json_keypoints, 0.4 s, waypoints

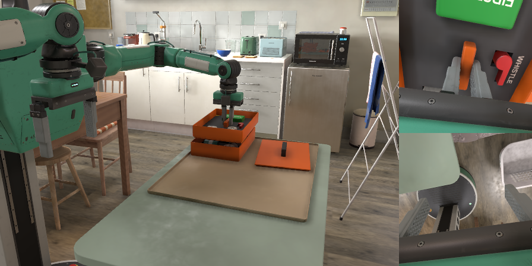R 431 -254 291, 0 0 -100, 0 -100 0, 110. L 486 547 115, 0 0 -100, 100 2 0, 15. Base. Camera 895 -741 510, -36 88 -31, 92 38 0
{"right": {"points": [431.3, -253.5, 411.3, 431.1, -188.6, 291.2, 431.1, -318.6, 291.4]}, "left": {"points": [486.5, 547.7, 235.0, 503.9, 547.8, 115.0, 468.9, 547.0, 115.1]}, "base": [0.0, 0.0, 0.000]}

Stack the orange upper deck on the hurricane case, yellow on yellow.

{"right": {"points": [431.4, -254.4, 411.0, 431.2, -189.5, 291.0, 431.3, -319.5, 291.0]}, "left": {"points": [475.1, 561.2, 231.3, 489.3, 561.1, 111.2, 460.3, 560.4, 111.3]}, "base": [-0.2, -0.5, -0.001]}
